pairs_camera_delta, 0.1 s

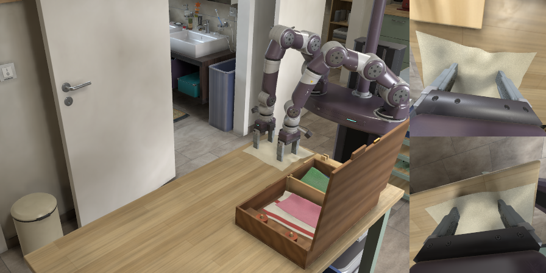R 276 28 1928, 0 88 47, 77 -30 56, 88. L 368 81 1831, 0 88 47, -77 30 -56, 88. Base. Camera 953, 0 -88 -47

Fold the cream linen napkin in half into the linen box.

R: position x=+1 y=-6 z=-3 rotation rx=-0.5 ry=-0.5 rz=-0.1 grip=-10 | L: position x=+1 y=-5 z=-3 rotation rx=+0.2 ry=-0.6 rz=+0.1 grip=-11 | base forward=+0 left=+0 turn_left=+0.0
